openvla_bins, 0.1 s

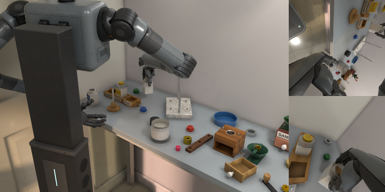R 20 -82 1737, 0 90 44, -28 -42 86, 43, tips 17 16 124, 26 76 125, 6 76 124, -14 43 56. L -213 64 1385, 93 -26 -27, -37 -70 -61, 96, tips 17 13 122, 29 -106 123, 6 -107 125, -18 -107 121. Base. Camera 818, 0 -90 -45

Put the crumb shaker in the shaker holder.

123 129 125 127 98 113 76 128 128 128 128 128 128 128 128 128 128 128 128 128 128 128 128 128 128 255 128 128 128 128 128 128 128 128 128 128 128 128 128 128 128
